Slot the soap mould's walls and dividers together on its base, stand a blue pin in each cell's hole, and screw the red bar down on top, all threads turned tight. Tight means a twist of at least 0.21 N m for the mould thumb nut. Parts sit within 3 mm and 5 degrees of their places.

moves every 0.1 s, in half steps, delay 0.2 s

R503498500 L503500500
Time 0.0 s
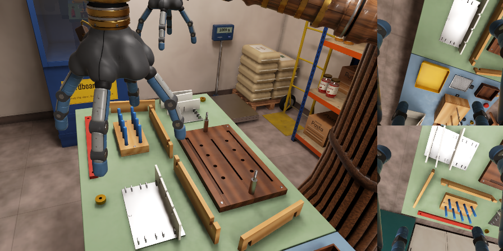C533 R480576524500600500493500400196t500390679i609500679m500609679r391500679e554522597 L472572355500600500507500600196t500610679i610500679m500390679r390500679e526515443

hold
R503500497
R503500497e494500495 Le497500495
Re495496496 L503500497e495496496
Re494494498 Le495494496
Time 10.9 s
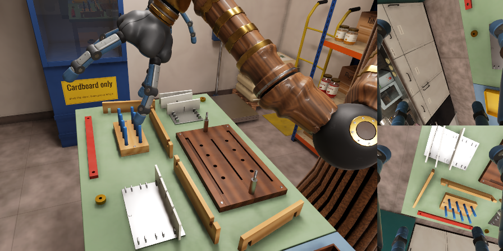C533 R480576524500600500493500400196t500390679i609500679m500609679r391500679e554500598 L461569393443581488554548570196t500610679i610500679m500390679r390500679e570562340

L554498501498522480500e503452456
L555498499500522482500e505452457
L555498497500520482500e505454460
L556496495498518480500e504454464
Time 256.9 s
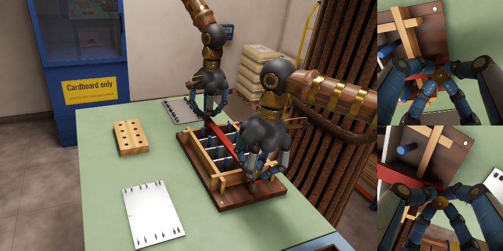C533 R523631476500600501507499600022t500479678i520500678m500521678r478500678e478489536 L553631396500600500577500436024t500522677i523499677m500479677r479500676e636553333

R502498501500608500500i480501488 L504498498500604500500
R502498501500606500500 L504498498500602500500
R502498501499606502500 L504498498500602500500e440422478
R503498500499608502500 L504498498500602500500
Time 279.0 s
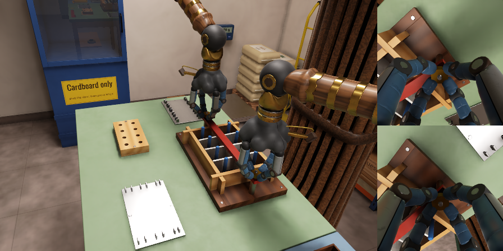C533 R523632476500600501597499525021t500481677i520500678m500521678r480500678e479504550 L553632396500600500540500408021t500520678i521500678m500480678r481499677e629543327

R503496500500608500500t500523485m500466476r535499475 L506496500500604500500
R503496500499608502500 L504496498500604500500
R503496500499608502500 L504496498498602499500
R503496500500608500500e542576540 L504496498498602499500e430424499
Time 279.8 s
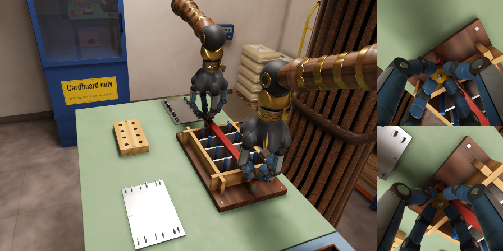C533 R523632476501600500516500401021t500480678i520500678m500521678r480500678e495538573 L553632396500600500409500459021t500521678i521500678m500480678r480500678e601509320

R503496500500586500500e541552513 L503494497500582500500i461500472m500539471r538502472
R502496501500590503500e540548508 L503496497500586500500
R501496498500600503500 L503496497500596500500
R500496500500604500500 L501494498499598502500
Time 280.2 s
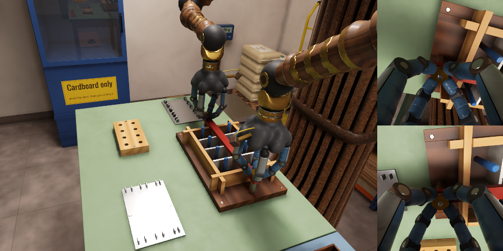C533 R523632476501600500445500417021t500480678i520500678m500521678r480500678e506553579 L553632396500600500404500527021t500521678i521500678m500480678r480500678e588495323

R502496501500602500500e572570501 L501494498499596502500e437446541
R502496501500600503500 L501494498498576499500e463468526
R503496500500604503500 L501494498498538499500
R503496500502608501500 L501494498500510500500
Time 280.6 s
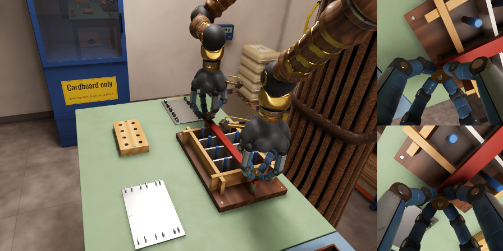C533 R523632476501600500402501479021t500480678i520500678m500521678r480499678e521569580 L554632396499600500445500584021t500521678i521500678m500480678r480500678e574482331

R502496501502608501500
R502496501502608501500e589560465
R502496501502608501500
R502496501502606501500
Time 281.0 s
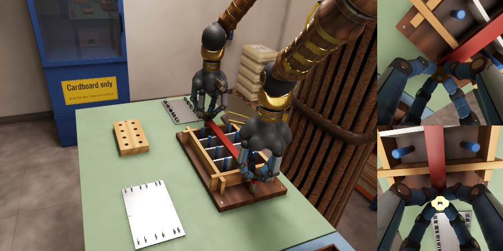C533 R523632476500600500418500557021t500480678i520500678m500521678r479499678e541585576 L554632396500600500460500592021t500521678i521500678m500480678r480500678e572481332

R502494501502602501500
R502494501502586501500e554526464 Lm501538471r537503472
R504494501502546501500
R504494501502512501500
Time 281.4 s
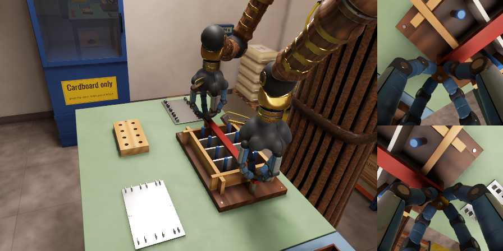C533 R523632476501600500485500599021t500480678i520500678m499521678r479499678e561595567 L554632396500600500460500592021t500521678i521500678m500480678r480500678e572481332

Ri465498475r535500475
hold
Rt500515492i478499487m499479488r522500487 Lt500481489i473500483m500527483r526502483
R502492501t500504498i494500497m500495497r506500497 Lt500495498i493500497m500507497r507501497
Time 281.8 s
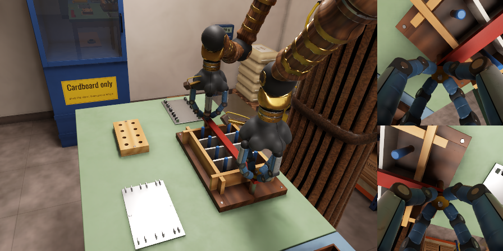C533 R523632476500600500506500600021t500480678i520500678m500521678r480499678e564596566 L554632396500600500460500592021t500521678i521500678m500480678r480500678e572481332

Rt500499500i501500500m500501500r499500500e490498499 L501492498t500501500i501500500m500499500r499500500
R502490501t500499500i501500500m500501500r499500500 L503490500t500501500i501500500m500499500r499500500
R503490503500486500500t500498499i501500499m500501499r499500499e478492508 L502492501500488500500t500501499i501499499m500498499r499500499
R503496503500446500500t500498499i502500499m500501499r499500499e448478527 L502494501500450500500t500501499i502500499m500498499r499500499
R502500501500408500500t500494500i506500500m500505500r495500500 L502498501500414500500t500504499i505500500m500494500r495500499
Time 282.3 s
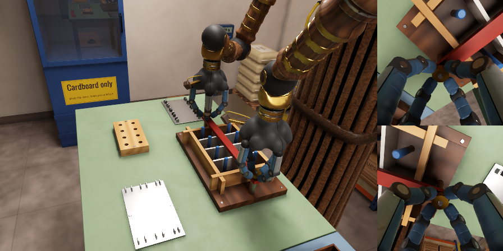C533 R523631476500600501505499600026t500478678i522500679m499523679r477500679e562596566 L554631395500600500460500592026t500524679i523500679m500479678r478501679e572480332

R502500501498394499500t500494501i507499500m501506500 L502498501500402500500t500505500m500494501r494500500
R502498501498392499500r495500501 L502498501500400500500i504500501m500495501
R500498503498392499500i502500500m500502500e400434536 L503500503499400502500m500497501r497500501
R499500504498390499500 L502500504499400502500
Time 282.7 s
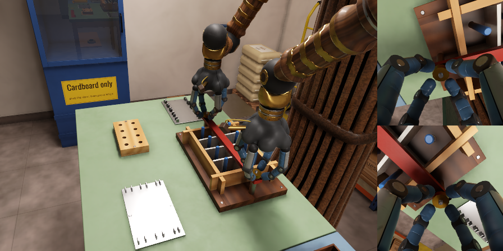C533 R523631476499600501449499586035t500473678i527500678m500527678r474500678e547588573 L554631395501600500418500558034t500528678i527500678m500474678r474500678e583489326

R499500504500390497500 L502498504499400502500
R502500504500392497500 L502498501500402500500i501500500e569576490
R502498504498392499500 L502500501500402500500
R500498503498392499500e416416500 L502500501499400502500
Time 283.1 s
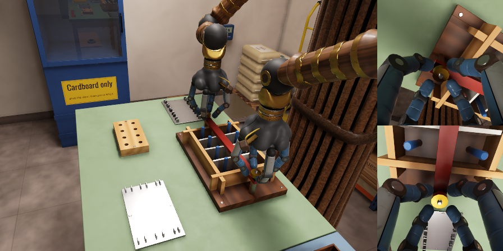C533 R523631476499600501402499519039t500471679i529500678m500529678r471500679e526573579 L554631395500600500401500484038t500529678i528500679m500472679r471500679e599504320

R500500503500392497500 L503498503497400500500
R500500503500392497500 L502498504498402499500
R502498504500392497500e433414480 L500500503500402500500
R502498504500392497500 L500500503499400502500
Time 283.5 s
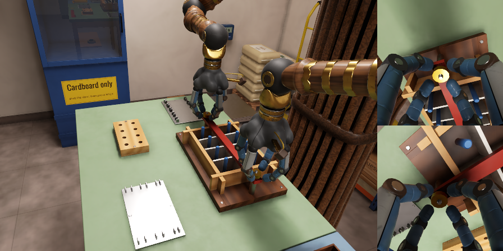C533 R523631476499600500420499441039t500471679i529500678m500529678r471500679e508556578 L554631395500600500440500420039t500529678i529500679m500471679r471500679e614522320

R500500503498392499500 L502500501497400500500
R500498503498392499500e449414465 L502498501498402499500
R500498503501392498500 L502500504500402500500e552584544
R500498503501392498500 L502500504499400502500
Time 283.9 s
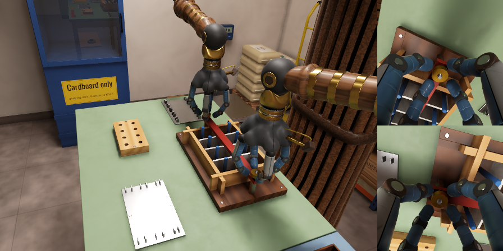C533 R523631476500600500490500400039t500471679i529500678m500529678r471500679e494537573 L554631395500600500512500401039t500529678i529500679m500471679r471500679e627539325

R502498501498392499500 L502500501497400500500
R502498501498392499500e469420450 L502498501498414499500t500497500i497500500m500504500r503500500
R500498503500392500500 L502502504500452500500t500492500i491500500m500505500r509500500
R500498503500394500500 L500506503499486502500t500490500i490500500m500505500r510500500
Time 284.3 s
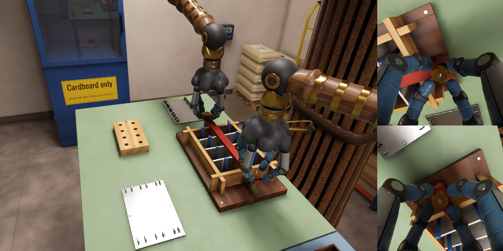C533 R523631476500600500567500426039t500471679i529500678m500529678r471500679e485519563 L554631395500600501578500437039t500529678i529500679m500471679r471500679e639557335

R502498501501394498500 Lt500496500i495500500m500505500r505500500
R502498501501392498500e486428433 Lt500496501i500500499m500505500
R502498501500392500500 Lt500493496i487500493m500512494r512499494
R500498503498392499500e497428429 L502500501500514500500t500482489i471500483m500526484r527499483
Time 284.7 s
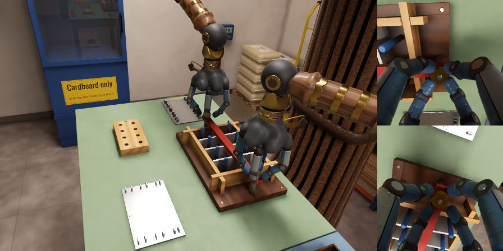C533 R523631476500600500600500499039t500471679i529500678m500529678r471500679e479503550 L554632395500600500589500455027t500522679i523500680m500476679r478501679e642561339

R500498503500392500500 L502498501500552500500t500475482i462500474m500536474r537499474
R500498503500392500500 L502498501500586500500t500482489i471500483m500527483r528500483
R503498503501392498500 L502496501500598500500t500482489i470500482m500528482r528500482
R500498503500406500500t500504500i497500500m500497500r504500500 L503496503500600500500t500478486i465500477m500533477r534501477
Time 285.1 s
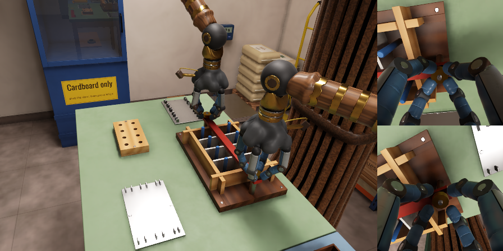C533 R523631476499600500568500574039t500471679i529500678m500529678r471500679e478488534 L554632395500600500580500440022t500520678i522500678m500478678r480500678e639558336

R502502501500448500500t500509500i491500500m500492500r510500500e506480468 L503496503500600500500t500476484i462500473m500536474r536501474e444422461
R502504504t500502499i498500499m500498499r503500498e499506502 L503496503500602500500i462500474
R503504505500500500500t500510495i484500493m500485493r516500492e497512510 L503496503500602500500
R502500504t500520488i471500482m500470482r530501481 L503496503500600500500i463501474r537499474
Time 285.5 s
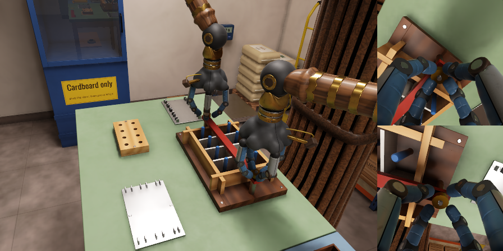C533 R523631476499600500510500600033t500475679i527500679m500527679r474500679e480478522 L553632395500600500518500402022t500519677i521500678m499478678r480500678e627540326

Rt500528483i461500473m500461473r540501472 L503496503500600500500
R502498501500510500500t500521488i470500481m500470482r532501480e496508517 L503496503500588500500i464505475m507536474r538495473
R502498501500538500500t500518489i473499483m500472483r529500482e491528545 L503496503501552498500i465508475m512536474r538492473
R500496503500564500500t500519489i472499482m500471482r530500481 Li464512475m515535475r537488474
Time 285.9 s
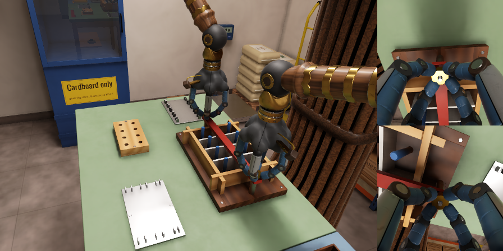C533 R523632476500600500509500600021t500480676i520500676m500521676r479500677e480480523 L553632395500600500445500417022t500520677i520495677m492479678r479506678e614523320

R500498503499582502500t500522486i467499477m500466476r535500475 Lt500476485i463513474m517536474r536485474
R503498503499594502500t500525483i464499473m501462472r539500471 Li463514473m517536474r536484474
R503498503500602500500t500527482i462499472m501461471r541500469 Lt499476485m518537474r535483474
R502498501500606500500 Lt499477485m519536474
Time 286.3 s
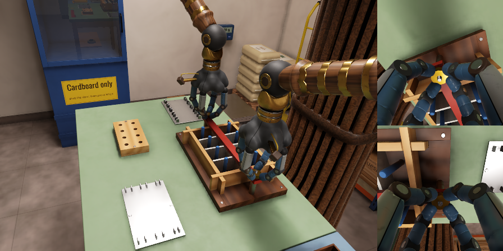C533 R523632476500600501550500586021t500480677i520501676m499521677r479500677e478489534 L553632395500600500427500432020t500518677i520496678m490479677r482509677e610518320

R502498501499606502500m500461471 Lt499478485i464509474m520536474r534482475
R503498503499606502500 Lt499478486i465509475m521535474r533482476
R502498501500606500500e519568558 Lt499479486r533481476
R502498501500606500500 Lt498479487i465508476m521535475r532481477
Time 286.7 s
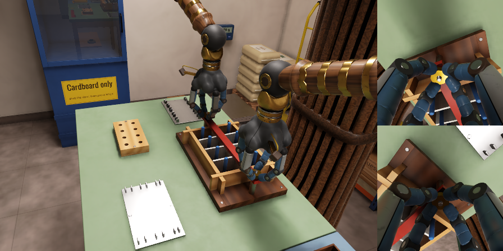C533 R523632476500600500597500524021t500481677i520500676m500521676r480500677e479504551 L553632395500600500427500431020t500518677i520500678m491479677r482507677e610518320

R502498501502606501500 Lt498479487r532481477
R503498500502606501500 Lt498480487i465505476m520535474
R503498500499606502500 Lt498480487r531482478
R503498500499606502500e541574542 Lt498480487i466502476m520535474r530482478
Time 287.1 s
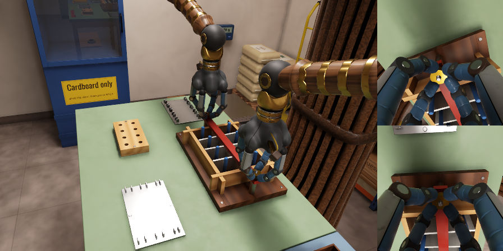C533 R523632476501600500584500446021t500481677i520500676m500521676r480500677e485520563 L553632395500600500428500431021t500518677i520504678m494478678r482505677e610518320

R503498500502606501500 Lt498481488m520535475r530482479
R503498500502606501500 Lt498481488i465501476
R503496500499606502500 Lt498481488i465500476
R503496500499606502500i461501471m499462471r539500470 Lt498481488m520535474r529483479
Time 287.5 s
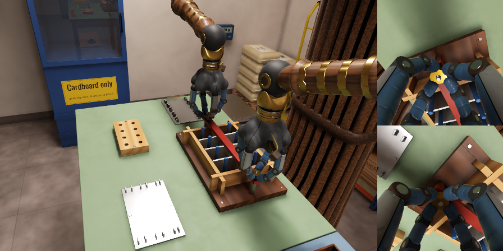C533 R523632476501600500518500402021t500480677i520500676m500521676r480500677e494537573 L553632396500600500428500431021t500518677i521505678m496478678r482504677e610518320

R503498500500602500500e547560513 Lt498481488
R503496500502592501500 Lt498482489i466499477
R503496500502584501500e545552506 Lt498482489r529482480
R503496500499590502500 Lt498482488i465498476
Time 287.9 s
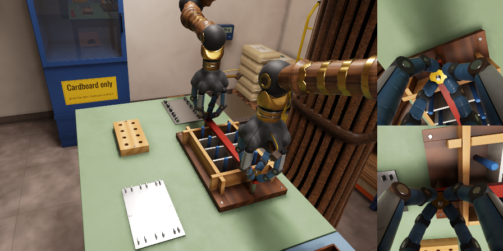C533 R523632476501600500441500419021t500480677i520500676m500520676r480499677e507554579 L553632396500600500428500431021t500518677i521505678m496477678r482504677e610518320

R502496501499600502500 Lt498482489i466497477r529484480
R502496501502604501500 Lt498482489i466496477
R503496500502606501500e581572484 Lt498482489i465496476m518536474
R501496498502606501500t500526482i462502472m497463473r538499471 Lt498482489i465495476
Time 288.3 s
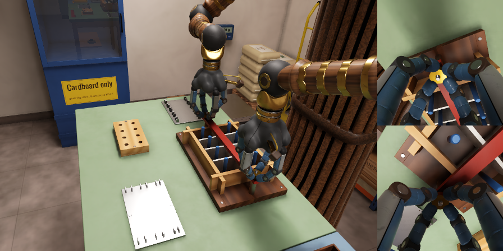C533 R523632476501600499403501477021t500480677i520500676m500520676r480500677e521568581 L552632396500600501428500431022t500518677i521506678m498477678r482502677e610518320

R501496498500604503500t500521487i469503480m496470480r532498479 Lt498483490
R501496498500570503500t500523485i466504476m495467477r534497476 Lt498483490
R500496500500528503500t500526482i462506472m493463473r537495472 Lt498483490i466494477r528485480
Rt500527481i460507470m491461471r538493470 Lt498483490m517535474
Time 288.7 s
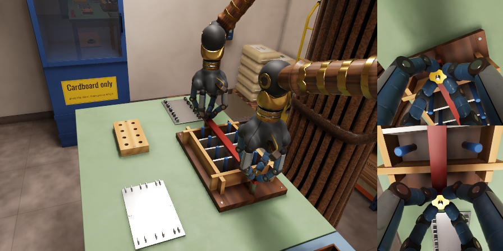C533 R523632476501600500415501553021t500480677i521497677m504521676r480503677e540584577 L552632396500600500428500431022t500518677i521506678m498477678r482502677e610518320

Ri460508470m490461471r538492471 Lt498484490i466493477m517535475r528485481
R500496500500504500500i460509470 L511496499498504499500t498485491i467493478r527485481
R500496500500524500500t501527481m489462471r538491470e484492497 L511496499498526499500t498485491
R500496500500546500500t501524484i464507474m491466475r534493475e469482503 L511496499500554500500t498485491i467492478
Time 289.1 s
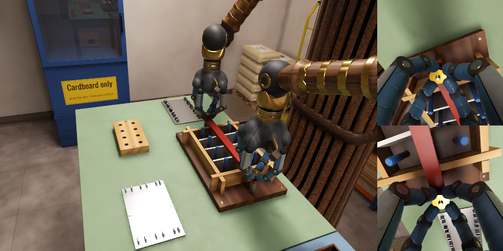C533 R523632476500600500422500563021t500480677i521496677m505520676r481504677e543585576 L552632396500600500428500431022t500518677i521505678m498477678r482502678e610518320

R500496500502540501500t500510495i484504492m496485492r515496492e476486501 L511496499500546500500t498486491r527484481
R500494500t500499500i500501500m499500500r500499500 L510496501498520499500t498486491
R500494500499506502500i501501500m499501500r499499500 Lt498486491
Rt500499499i502502500m499502500r499499499 Lt498486491i466496477
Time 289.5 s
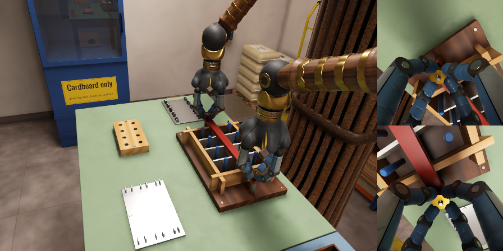C533 R523632476500600500438500578022t500479677i521495677m506521676r481505677e539583577 L553632396500600500412500452022t500518677i521502678m496477678r482505678e605512320

Rt500499499i503502500m499502500r500498499 Lt498486491i465496476m520536474r528481480
Rt500497499i505501500m499504500r497498499 Lt497486491
Rt500489500i512502501m497512501r488496500 Lt497486491m520537473
Rt500484501i515503501m497515501r481496500 Lt497486491
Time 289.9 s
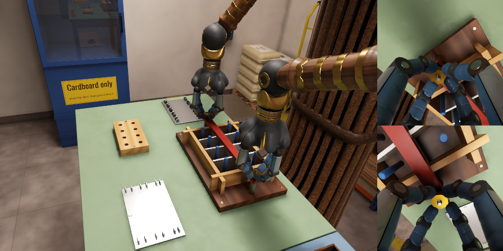C533 R523632476500600500440500580027t500476678i523496677m505523677r477505678e539583577 L553632396500600500412500453022t500518677i521502678m496476678r482505678e604512320

Rt500488501m497513501r485497501 Lt497486492r529481480
R504498501t500494501i507502501m498508501r493499501 Lt497486492
Lt497486492i464495476
Lt497486492i465495476
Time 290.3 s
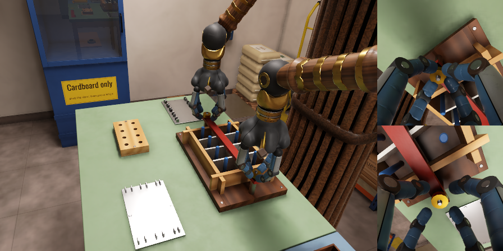C533 R523632476500600500440500580055t500462678i537499678m502536678r461500678e539583577 L552632396500600500412500453022t500518677i521502678m496476678r482505678e604512320

Lt497486492m520536474r528482480
Lt497487492m519536474
L511496499500514500500t497487492i466494477m519535475r527482481
L511496499500538500500t497487492
R503496503 L510496501498548499500t498492496i479497488m510525486r519492489
